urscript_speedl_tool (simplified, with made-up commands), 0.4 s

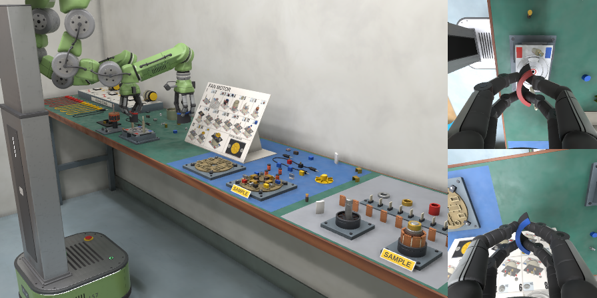R -176 470 1987, 0 100 0, -55 0 84, 5, tips 19 -12 146, 18 9 146, -18 8 146, -18 -13 146. L -444 513 2177, 1 100 0, 79 -1 62, 4, tips 18 10 145, 18 -10 145, -18 -10 146, -18 11 145. Base. Camera 641, 0 30 95, 100 2 0

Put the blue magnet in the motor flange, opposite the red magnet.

right: speedl(in_tool([0.000, 0.000, 0.000, 0.00, 0.00, 0.00]), a=5)
right: rq_move(255)
right: set_thumb([0.000, 0.000, 0.000])
right: set_index([0.000, 0.000, 0.000])
right: set_middle([0.000, 0.000, 0.000])
right: set_ring([0.000, 0.000, 0.000])
left: speedl(in_tool([0.001, 0.001, 0.064, 0.00, 0.00, 0.00]), a=5)
left: rq_move(255)
left: set_thumb([0.000, 0.000, 0.000])
left: set_index([0.000, 0.000, 0.000])
left: set_middle([0.000, 0.000, 0.000])
left: set_ring([0.000, 0.000, 0.002])
set_base([0.000, 0.000, 0.000])
